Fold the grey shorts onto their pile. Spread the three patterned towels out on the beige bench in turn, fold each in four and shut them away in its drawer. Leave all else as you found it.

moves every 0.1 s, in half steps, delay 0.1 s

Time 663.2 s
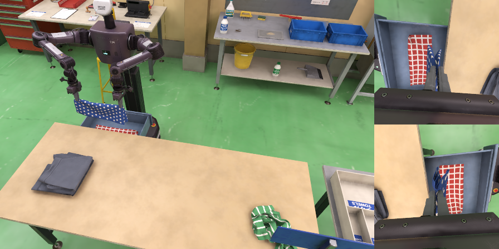C546 R303807606497599487522513597004e252714659 L386807587497599486479485403004e454711618

hold
hold
hold
hold
hold
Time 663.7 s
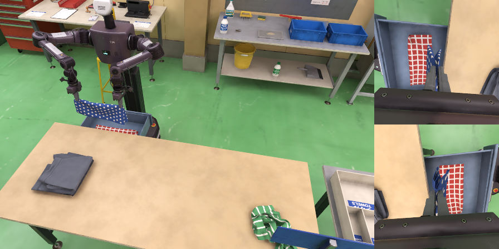C546 R303807606497599487521513597004e251714659 L386807587497599486479486403004e454711618

hold
R509534494494500501500 L509534496494500501500
R518570486486498503500 L516570491488500502500
R519582482484498503500 L520582486484500503500
R514576481484500503500 L517578484484498503500
R511574483484500503500e514538479 L512574487484498503500
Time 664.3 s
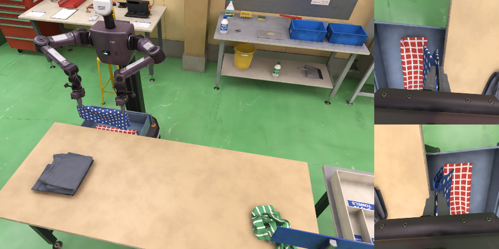C546 R307824602495597477520523595004e254723654 L390824584496597476480476405004e456720617

R507572484482498502500e514536481 L506572489484500503500e505552497
R500570482482498504500 L503570485482500504500e503558495
R496570478482500504500 L498568480482500504500e502560498
R492570473480500504500 L497568474482500504500e496560499
R494566471480500502500e504558499 L494566473481500506500
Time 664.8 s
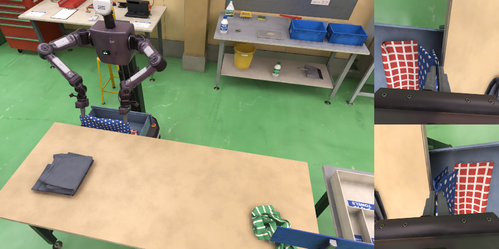C546 R307842596492593463519537591004e257731650 L390842579493593463482463409004e457732616

R495558476480500502500e499560506 L493558477481502506500
R494548483482500504500e503546505 L492548483482502504500e492544500
R494538493486500503500e503540505 L496538491486500503500e497544507
R497530496492500502500e500536510 L499530496492500502500e499532504
R500526500494500501500 L500524498494500501500e490522500
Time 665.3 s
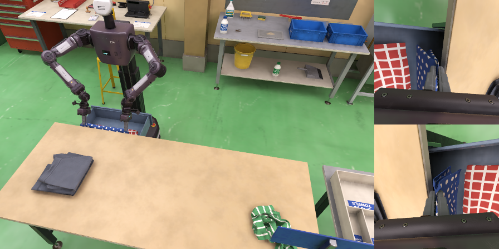C546 R306856591490586450517551584003e259745650 L389856574490586450483449416004e455745616

R500524502 L498524502494500501500e489518498
R503528516 L501528516e499526506
R506530529498500500500e498528513 L506530529e509530513
R509530545e492534522 L509530545e509526513
R511532555 L509530553e511528516
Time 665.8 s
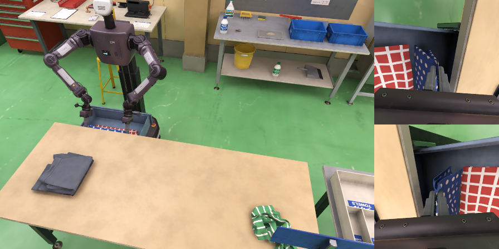C546 R307865595489585448517553583003e259752652 L390865578490585448483447417004e455751618

R508532551502500498500 L510532551502500500500e512530518
R509532545505500497500 L512534547508500498500e505526513
R509534543510500498500e501526514 L509534543510500498500
R509534543510500498500e498534521 L507534544508500498500
R507534544508500498500e501528516 L506532542508500498500
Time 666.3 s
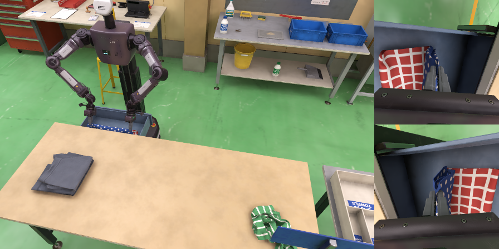C546 R310875609491588454518547586003e258760657 L393875592491588453483452414004e457759622

R508532539508500498500 L508532541510500498500
R508532537510500498500 L508532539510500498500
R508532537510500498500 L507532535510500498500
R507530533510500498500 L507532533510500498500
R505532534512500498500 L506530531510500498500
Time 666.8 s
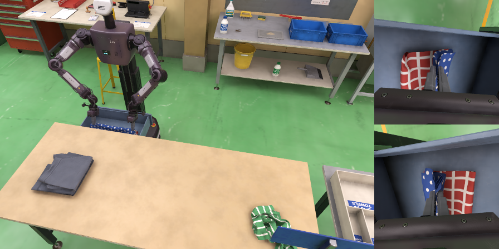C546 R311884619492592461518540590003e260765659 L395883601492592461482460410004e456763623

R504532532512500498500 L506530531510500498500
R506528527510500498500 L506528527510500498500
R504516518 L504518518
R501504506
hold
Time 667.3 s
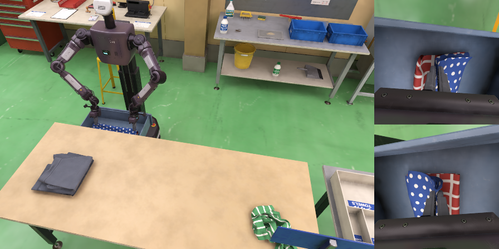C546 R313891625493594468519533593003e262769660 L396890608494594468481467407004e454767625

L500498502
hold
hold
R498498500
R498498498
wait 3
R500500502
hold
hold
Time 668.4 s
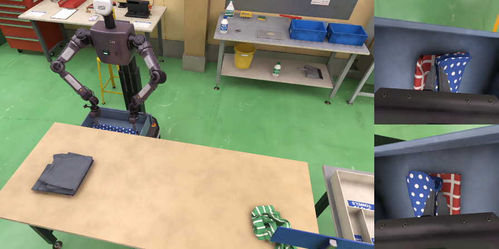C546 R312891624493594468519533593003e262769660 L396890608494594468481467407004e454767625

R502508510504500499500 L502508510504500499500
R504518518506500499500e511508494 L504518518508500498500
R502522522508500498500 L504522522508500498500
R504520522508500498500 L504522522506500499500e485510499
R505522524508500498500 L504522522508500498500
